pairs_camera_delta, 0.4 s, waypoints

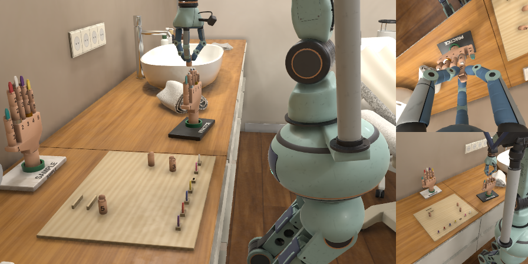R -28 -234 1232, 1 93 36, -93 14 -34, 12, tips 0 -13 146, 13 7 146, -12 7 146. Base. Camera 482, -1 -93 -36

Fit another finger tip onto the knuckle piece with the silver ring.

position x=+0 y=+1 z=+1 rotation rx=-0.1 ry=+0.2 rz=+0.1 grip=-12 thumb thumb_x=+0 thumb_y=+16 thumb_z=-9 index index_x=-22 index_y=-11 index_z=-15 middle middle_x=+22 middle_y=-13 middle_z=-15 | base forward=+0 left=+0 turn_left=+0.0
